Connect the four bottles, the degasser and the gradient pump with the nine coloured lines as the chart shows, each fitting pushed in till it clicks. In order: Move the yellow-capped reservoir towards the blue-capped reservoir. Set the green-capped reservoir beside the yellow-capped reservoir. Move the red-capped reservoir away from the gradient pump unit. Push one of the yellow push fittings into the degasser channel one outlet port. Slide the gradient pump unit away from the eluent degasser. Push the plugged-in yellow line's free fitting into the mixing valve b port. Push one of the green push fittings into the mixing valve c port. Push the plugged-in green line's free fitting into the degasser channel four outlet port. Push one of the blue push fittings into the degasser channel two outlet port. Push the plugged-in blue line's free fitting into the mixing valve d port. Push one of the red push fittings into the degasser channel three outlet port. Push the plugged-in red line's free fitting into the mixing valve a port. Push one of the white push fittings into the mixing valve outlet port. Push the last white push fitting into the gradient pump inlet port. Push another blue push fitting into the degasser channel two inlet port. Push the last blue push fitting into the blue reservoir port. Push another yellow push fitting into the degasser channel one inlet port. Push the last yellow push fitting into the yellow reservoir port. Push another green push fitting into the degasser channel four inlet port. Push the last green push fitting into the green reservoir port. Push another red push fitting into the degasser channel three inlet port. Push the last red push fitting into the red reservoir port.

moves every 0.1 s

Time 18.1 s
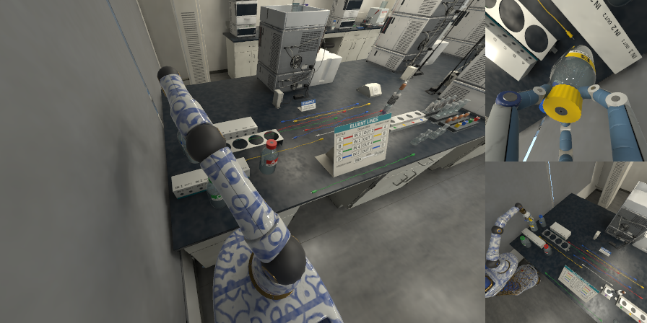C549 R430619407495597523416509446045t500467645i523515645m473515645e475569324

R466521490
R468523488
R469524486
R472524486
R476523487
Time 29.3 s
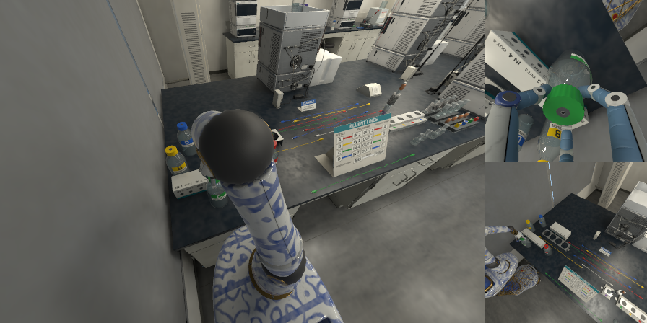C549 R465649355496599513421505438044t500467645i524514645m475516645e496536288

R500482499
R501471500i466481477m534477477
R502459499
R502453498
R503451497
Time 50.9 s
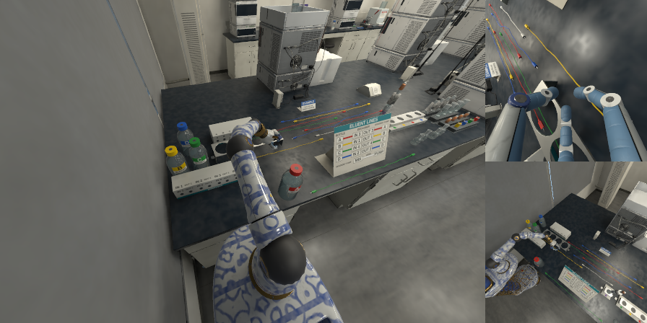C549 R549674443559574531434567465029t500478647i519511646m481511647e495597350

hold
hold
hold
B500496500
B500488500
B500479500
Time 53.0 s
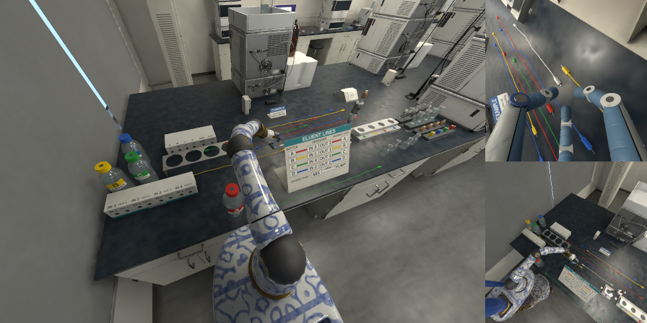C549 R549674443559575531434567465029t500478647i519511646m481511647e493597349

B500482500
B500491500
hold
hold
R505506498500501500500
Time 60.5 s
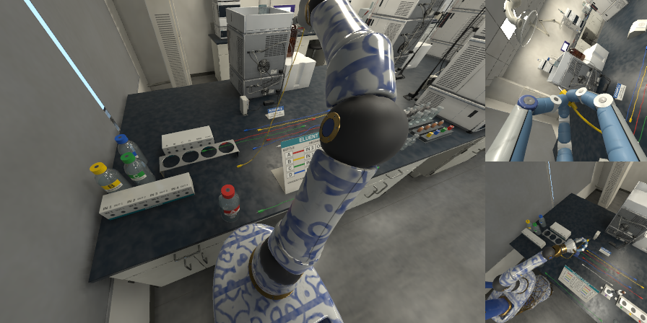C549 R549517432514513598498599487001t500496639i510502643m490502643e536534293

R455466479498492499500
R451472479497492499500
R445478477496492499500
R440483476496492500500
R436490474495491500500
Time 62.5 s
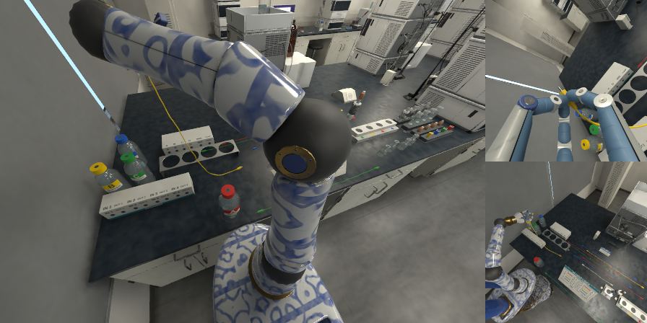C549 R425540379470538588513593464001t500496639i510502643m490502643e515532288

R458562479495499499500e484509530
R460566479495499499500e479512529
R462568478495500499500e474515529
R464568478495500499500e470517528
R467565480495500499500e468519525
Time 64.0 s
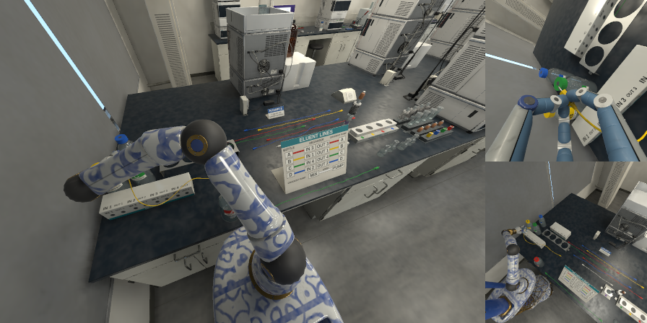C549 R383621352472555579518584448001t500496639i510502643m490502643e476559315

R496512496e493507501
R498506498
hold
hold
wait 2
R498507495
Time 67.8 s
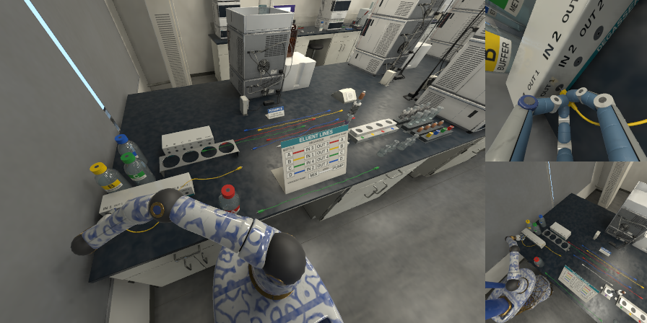C549 R354688325472572563530569434001t500496639i510503643m490502643e444608303

hold
R500499501
hold
R500499502
R499499504
R498499506
R498499507
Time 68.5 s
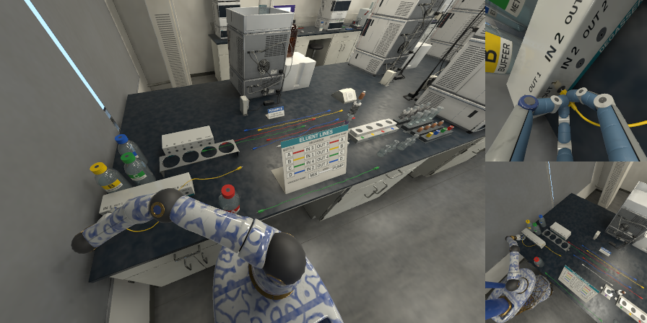C549 R354687327472572563530569434000t500497639i510503643m490502643e444608303

R498499508m529487475
R498499509
R498499509
R498500508
hold
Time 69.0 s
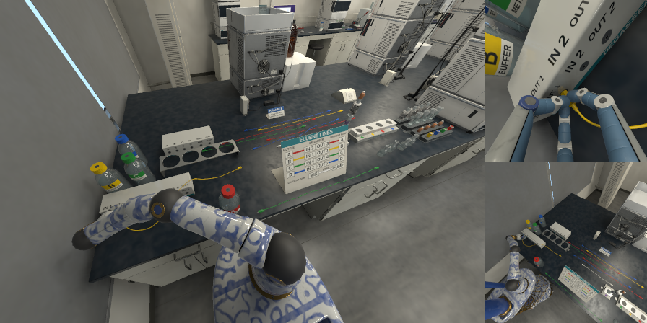C549 R353687329472573563530569434000t500498638i510504643m490502643e444609304

hold
R500500503t500510493m529487475
R500500501500500500500t500505497i478489483m523490483
R500500500t500494504i492497496m509499496
R501498500t500483508i506506503m495507503
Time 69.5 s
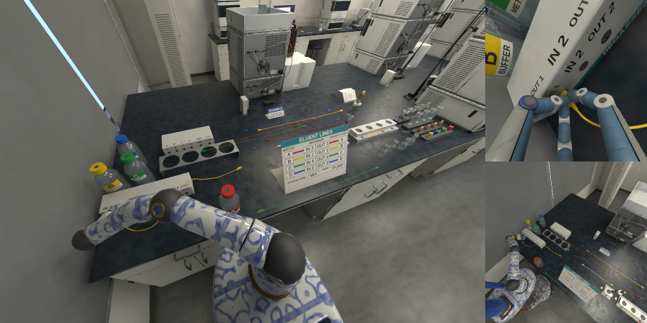C549 R353687328472573563530569434001t500495640i510503643m489502643e444609304

R504491498t500480508i510509504m490510504
R510483495i512510504m488511504
R521474496t500489503i508505502m491507502
R532469499t500493501i503501500m497502500e520459523
R543469505500500500500t500498501i500499500m501499500e527456528
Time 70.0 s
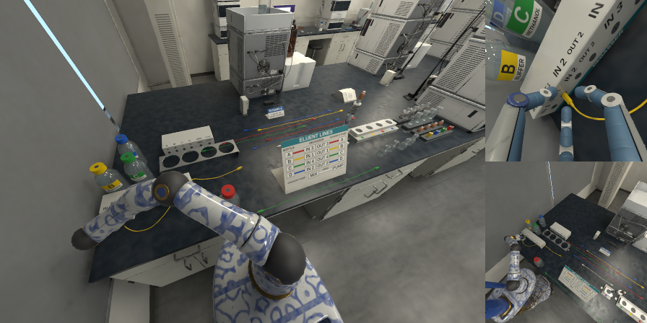C549 R363676327471572563530569434033t500476647i521512647m479513647e449595310

R551471511t500501500i499499500e533453527
R555474516501501500500m501499500e537456525
R556477520e539460522
R555481524501502499500e540464518
R555484527e541466515
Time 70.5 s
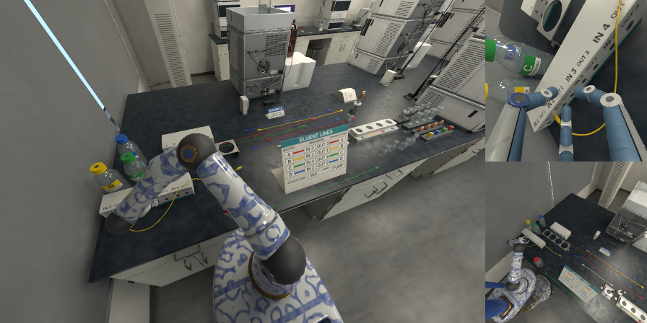C549 R392664337471571565529571435030t500477647i520511647m480512647e469573322

R554487530500502499500e542470513
R553488534501502499500e543473511
R552490537e543476508
R549492539501501500500e542479506
R547494542501502500500e541483505
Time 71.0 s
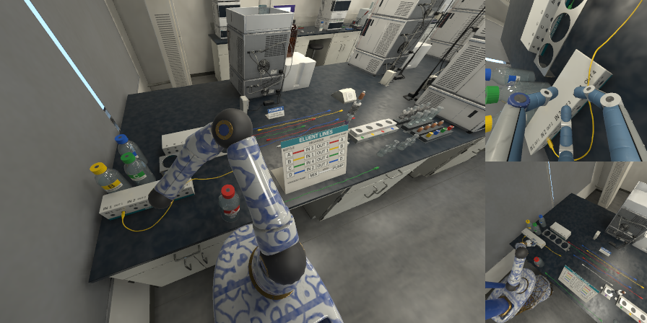C549 R418658356472570566527572436030t500477647i520511647m480512647e492559327

R546495544e539486503
R543495546e537489502
R541496547501501500500e535492503
R539497550e531496504
R536497551501501500500e528499505
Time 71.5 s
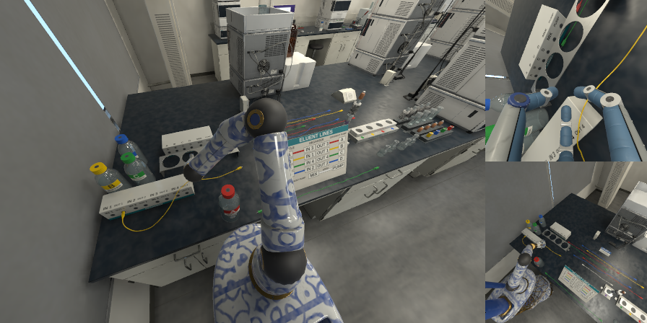C549 R438657379473569567526572436030t500477647i520511647m480512647e511554329

R534496553501501500500e526502506
R531496554502501500500
R528495556
R526495557501501501500
R524495558501501501500
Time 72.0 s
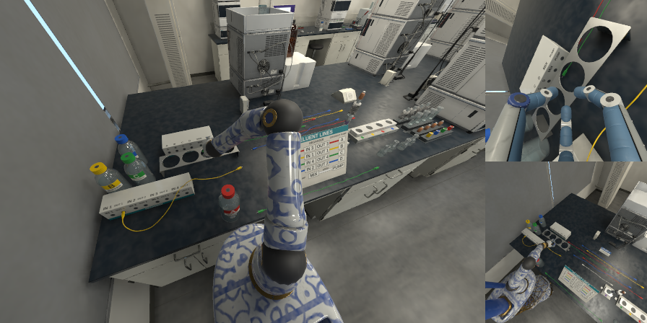C549 R455654411474568569524573437030t500477647i520511647m480512647e521556333

R522494558501501501500
R519494557501501500500
R517494555501501500500e493515512
R514495546
R512495536
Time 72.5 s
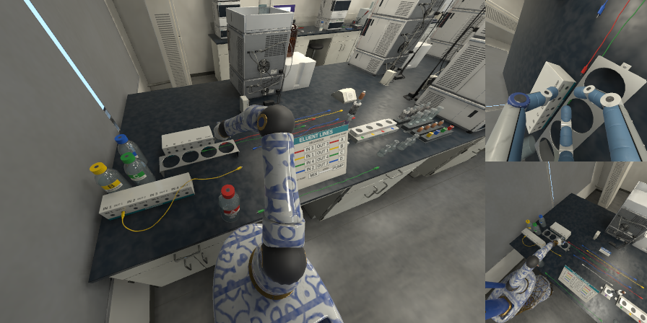C549 R464652438474567569524574437030t500477647i520511647m480512647e519563338

R508494527
R507495521
R507497517
R507498513
R505497509
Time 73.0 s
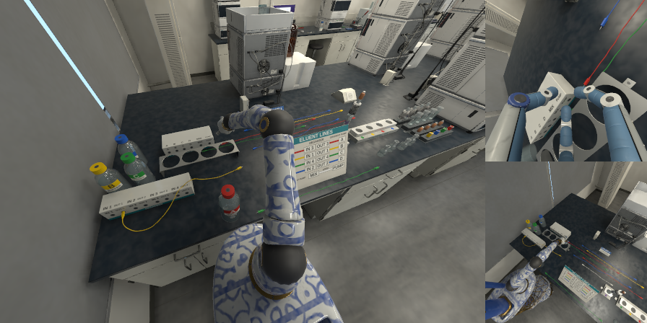C549 R468650448474567570523574437030t500477647i520511647m480512647e521569343

R504498506
hold
hold
hold
hold
B500505500
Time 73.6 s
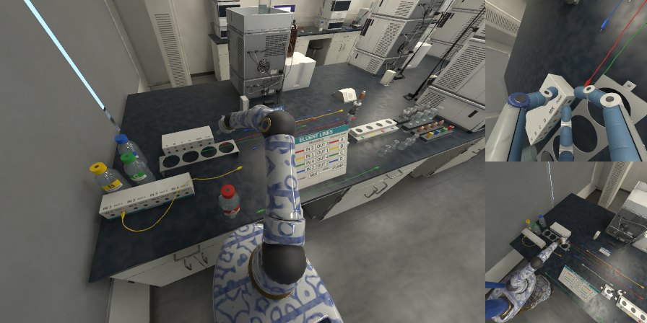C549 R468650449474567570523574437030t500477647i520511647m480512647e523570343

B501514500
B502524499
R498500500 B503533499
B503541499
B504548499
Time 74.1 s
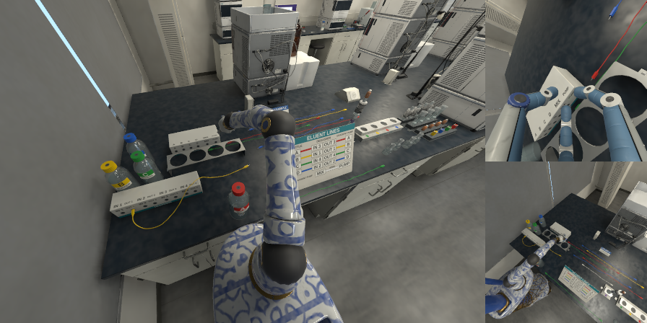C549 R468650449474567570523574437030t500477647i520511647m480512647e522570343

B504553498
B504556498
B504556499
B504555499
B504552498
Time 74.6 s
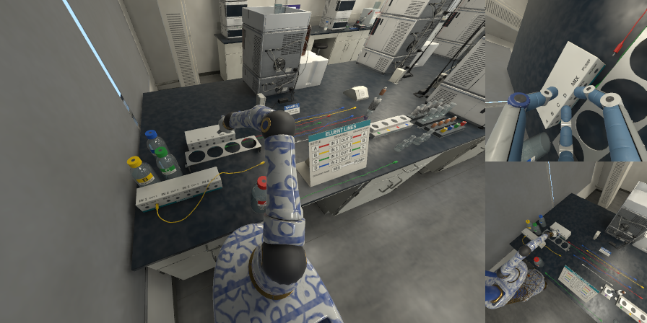C549 R468650449474567570523574437030t500477647i520511647m480512647e523570343

B504546499
B503539499
B502530499
B501521499
B501511500
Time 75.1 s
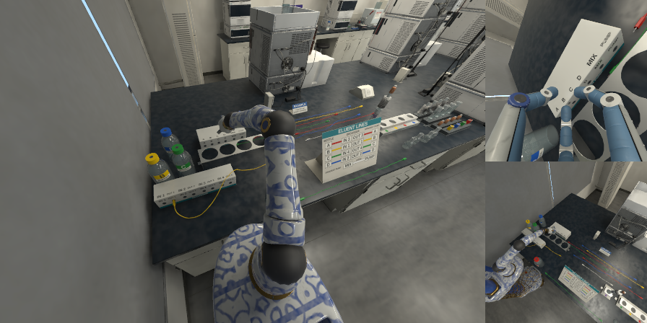C549 R468650449474567570523574437030t500477647i520511647m480512647e523570344

hold
hold
hold
hold
hold
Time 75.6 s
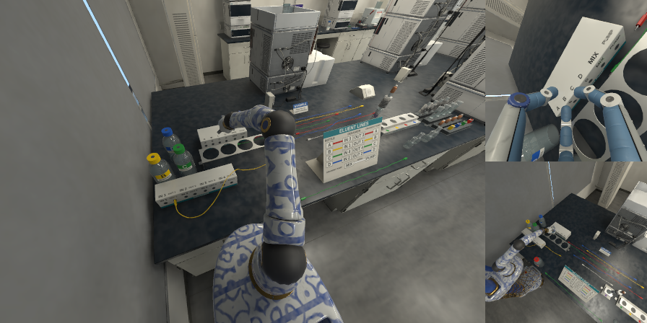C549 R468650449474567570523574437030t500477647i520511647m480512647e523570344

hold
R500501500
R500506500e500506500
R500514500e500514500
R500521500e499520500
R500526500e497522500
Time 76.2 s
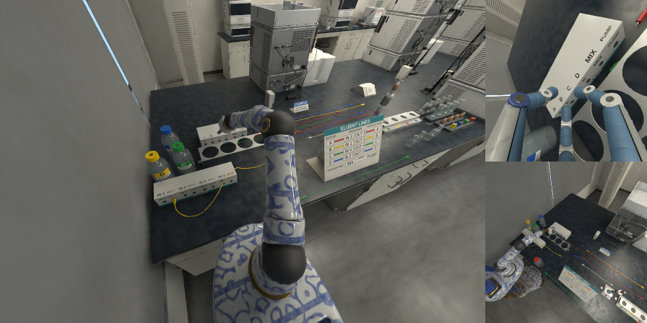C549 R468651449474567570523574437030t500477647i520511647m480512647e522570344

R500524500e498522500
R500522499e500522500
R500521499e501522500
R500519500e502521500
R500512500e503517499
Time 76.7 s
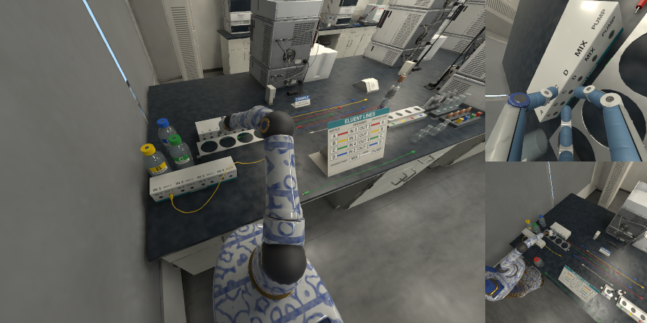C549 R468651449474567570523574437030t500477647i520511647m480512647e522571344

R500504500
hold
hold
hold
hold
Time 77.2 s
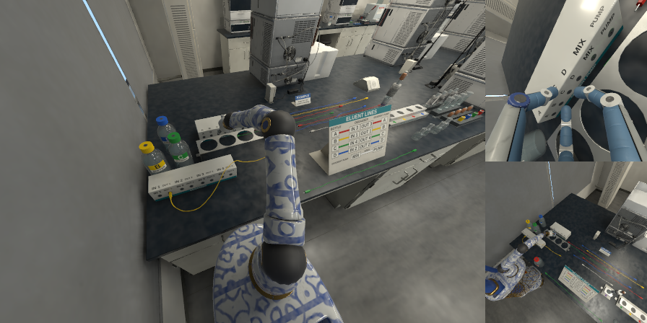C549 R468650449474567570523574437030t500477647i520511647m480512647e523570343

R504503503
R506506506500501500500
R503509509
R498511510
R498509509
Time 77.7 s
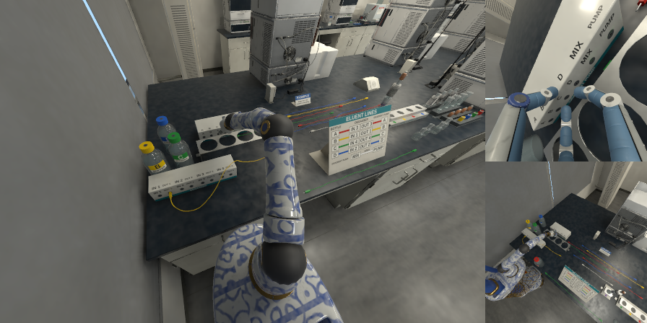C549 R469654453475567570523574437030t500477647i520511647m480512647e523574346

R499506506
R499503503
hold
hold
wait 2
R499501502t500505500i495497500m505497500
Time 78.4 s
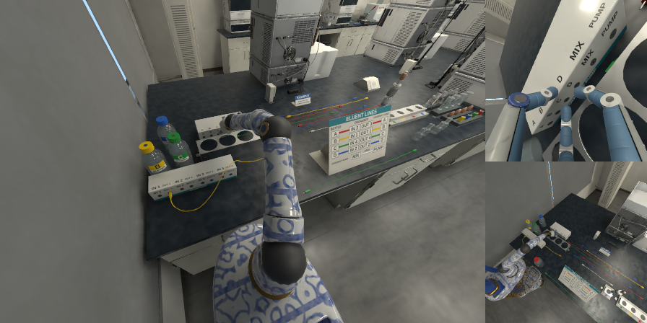C549 R469655454475567570523574437030t500477647i520511647m480512647e522577347

R498503504t500508500i493496500m507496500
R497508504t500505499i497498499m503498499
R498510504t500508497i489494495m511494495
R498512505t500502500i498499500m502498500
R498513505t500503501i497499501m503498501
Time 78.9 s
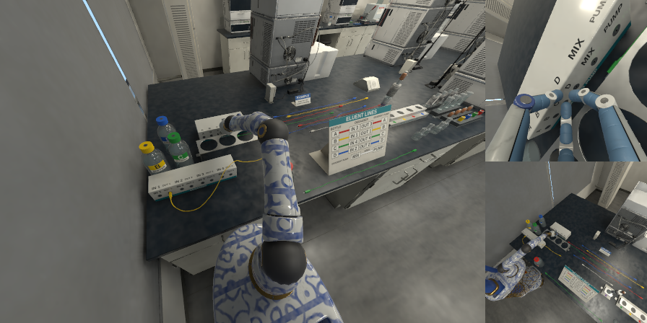C549 R468659457475567570523574437009t500486645i511506644m489506644e521581349

R498512505t500502501i500500502m500500502
R499509504t500504501i497498501m503498501
R499505505t500505500i496497500m504498500
R499502505t500504500i496498500m504498500
R498501506t500504501i495497500m505497500
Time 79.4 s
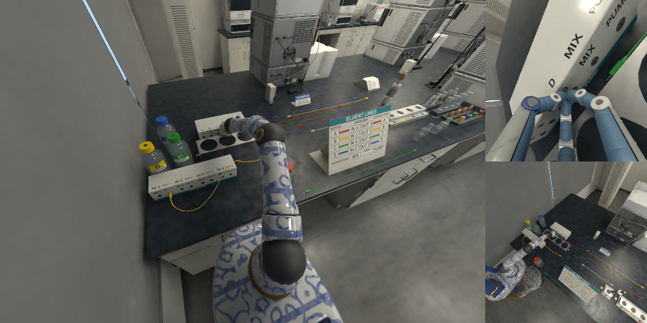C549 R467663459475567570523574437002t500493646i509505647m491505647e520586351

R498500506t500503501i495497500m505497500
R498501507499500500500t500504498i490494494m510494494
R498502508t500516490i474484480m526484480
R498502509t500524482i463476464m537476464
R498502509t500525480i463476461m537476461
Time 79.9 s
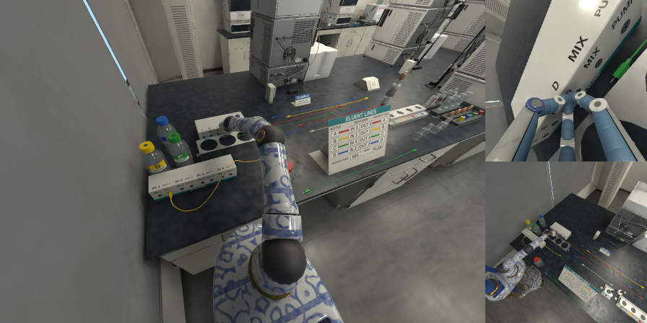C549 R466662461475567569523574437000t500500643i506507647m494508647e520589353

R497502511i463474461m537474461
R496502512t500524481
R496502514
R495502515t500523482
hold
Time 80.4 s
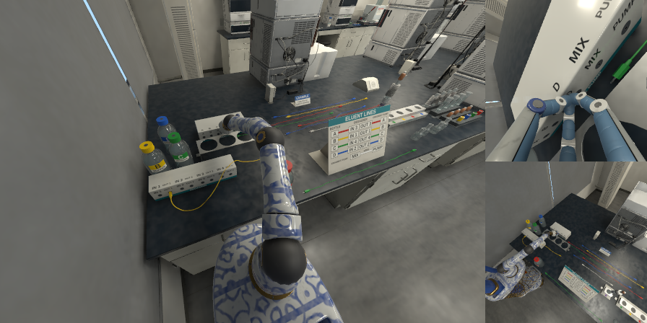C549 R465662463475569568523573435000t500502642i505510647m495510647e520591355

R496503513i464472461m536472461
hold
hold
R495503514t500519485i467473465m533473465
R495503516t500513490i473476474m527476474
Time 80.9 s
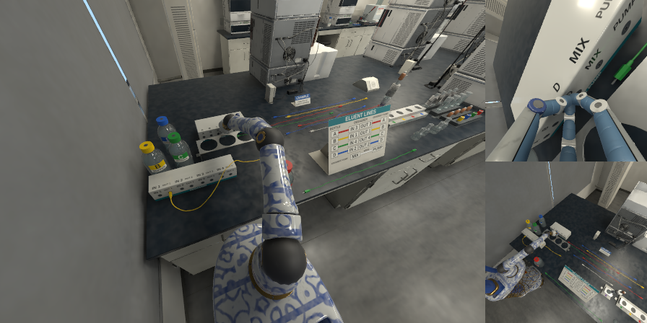C549 R465662463475569568524572435000t500503642i505510647m495510647e520592355

R494503517t500508494i480480482m520480482
R494503517t500501498i488484490m512484490
R494503517t500511491i476477478m524477478
R494503517t500520483i466471462m535471462
R494503517t500520484i465471462
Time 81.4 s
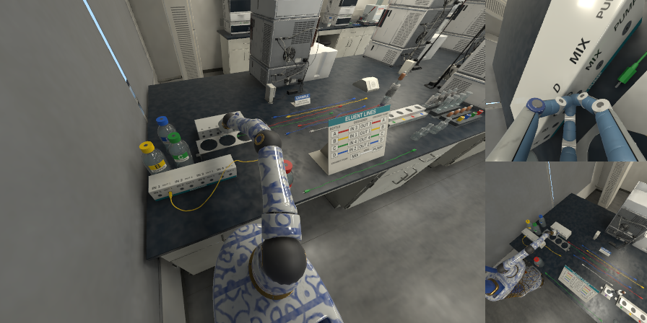C549 R465662465475569568524572435002t500503641i505511646m495511646e519595355

R494502517i465471463m535471463
R494502517t500518485
R494502517
R494502517m535470463
R493502517t500518486i464470463m536470463
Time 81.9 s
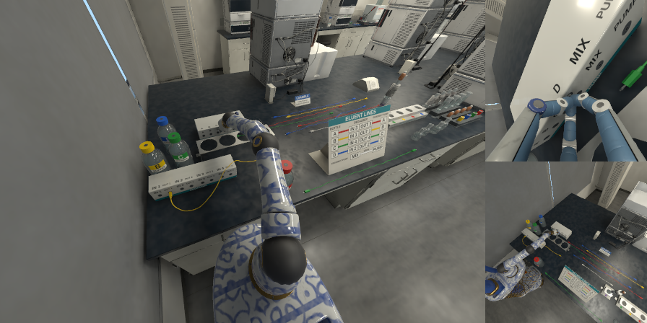C549 R464662467476569568524572435005t500505640i504512646m495512646e517599356

R493502517t500518486
R493502517t500516488i467471467m533471467
R493502517t500510492i473474475m527474475
R493503517t500504496i480477483m520477483
R493503517t500498500i488481490m512481490
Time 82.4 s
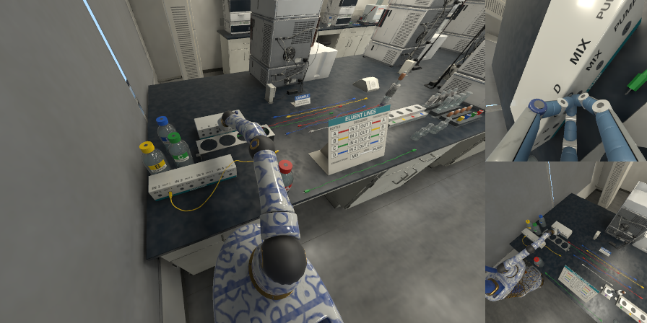C549 R463662470476570568524572435006t500505640i505513646m495513646e514603357

R494503517t500493503i497486496m503486496
R494503515t500497502i492483494m508483494
Rt500507495i478475480m522475480
Rt500517487i466469464m534469464
Rt500518486i465469462m535469462
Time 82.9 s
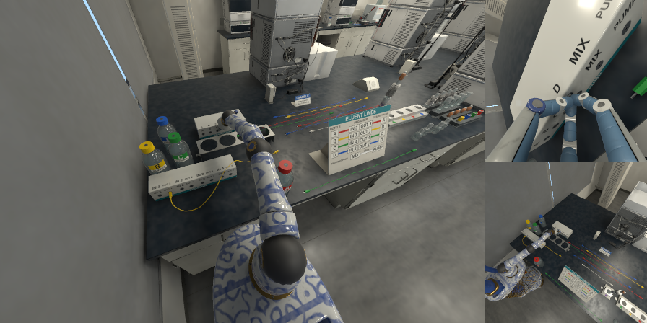C549 R462662471475569568524572435005t500505639i505512646m495512646e512606356

Rt500518486m535470463
R496501507i465470463
R498501501
R500501495m535470463
R501501492i464471462
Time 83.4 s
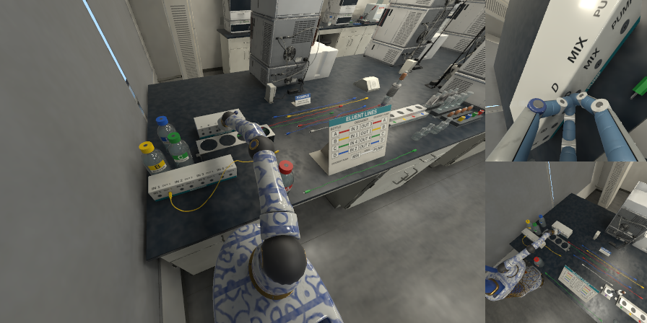C549 R463663469475568569523573436000t500504641i505509647m495509647e515602355

R502498491t500518487i465475465m535475465
R504492491t500507494i477483480m523483480
R504487490t500492502i495494495m505494495
R503482490t500479505i510503500m490503500
R503483492t500475504i516506500m484506500
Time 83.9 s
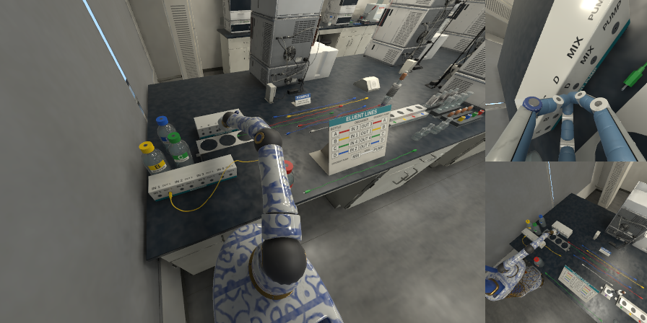C549 R465658465475567570523574437000t500496642i507507647m493507647e520592353

R502487494
R501492496t500490501i510504501m490504501
hold
Rt500500501i501500500m499500500
Rm500499500
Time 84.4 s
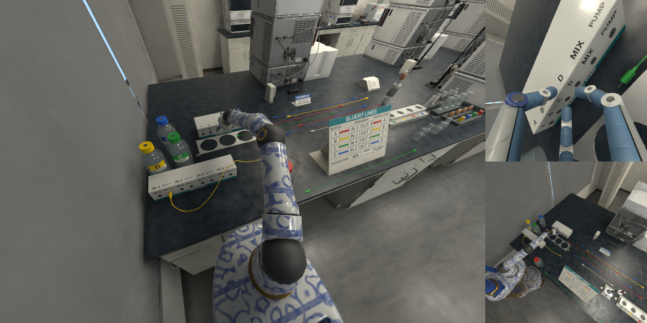C549 R465654463475567570523574437033t500476646i521512647m479513647e521588352

Rt500501500i499499499
hold
Rt500501500m501499499
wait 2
R500503502t500503500i497498500m504498500
R499506504501500500500t500507500i494496500m506496500
R498509505t500509500i493496500m507496500
R498511505t500507497i491495496m508495496
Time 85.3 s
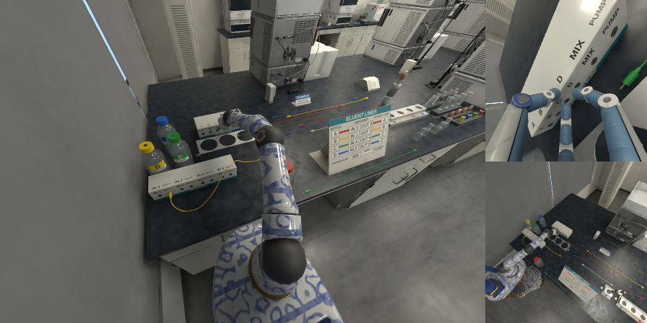C549 R465656464475567570523574437022t500481646i517510647m484509647e520590353

R499513505t500501500i499499500m501499500
R499513505t500503501i497498501m503498501
R499511504t500501502m501500502
R499509504t500503501i497498501m503499501
R498505505t500505500i495497500m505498500
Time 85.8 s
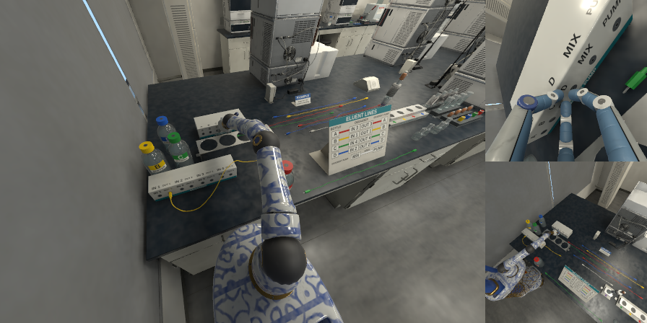C549 R464663467475567570523574437009t500488647i511506647m489506647e518597354

R498503505t500505500i495497500m505497500
R498501506t500504501i495497500m505497500
R499500505t500503501i495497500m505497500
R498501506t500507497i486492492m513492492
R498501507t500518488i472483477m528483477
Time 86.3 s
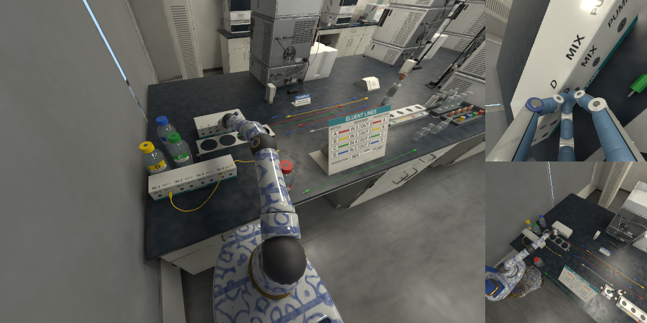C549 R463662469475567570523575438000t500497645i507506649m493506648e516600355

R498502507t500526479i461476459m538476460
R498502508m537476460
R497502509t500525481i462475460m537475461
R496502510
R495502512501500501500i463474460
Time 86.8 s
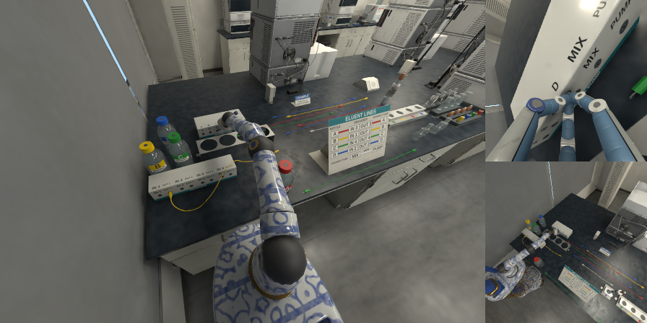C549 R463662471475567569523574437000t500500643i505508648m495508647e514603356

R495502513
hold
Rt500522482
hold
hold
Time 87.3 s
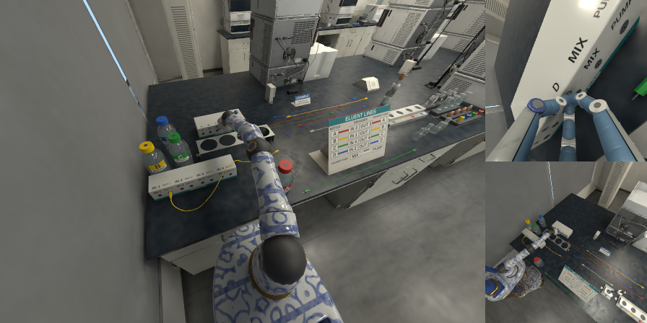C549 R462662472475568569523573436000t500502642i505509648m495509647e512606357

R497503504t500519484i466473464m534473464
R499503498t500514489i472476473m528477473
R501503494t500509493i479481481m521481482
R502501492t500507495i483485486m517486486
R504494491t500502496i489490490m511490490e512484497
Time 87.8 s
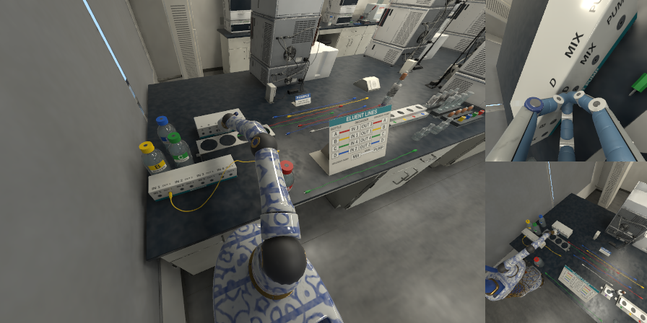C549 R463663468474567570523575437000t500497644i506505647m494505647e517599355

R504488491t500496499i498496496m502496496
R504484491t500486502i509504500m490504500
R503483491t500481502i515508501m485508501
R503486493t500482502i515509501m485509501
R501491495m490506501
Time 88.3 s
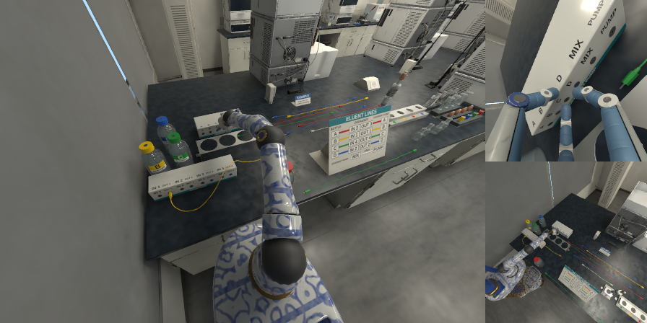C549 R465655464474566570522575437029t500477645i519511647m481511647e521590353

R500495497t500497500i504503500
Rt500500501m499500500
Ri499500500
Rt500501501m501499500
Ri499499500
Rt500501500
hold
Rt500501500i499499500m501500500
R502499500
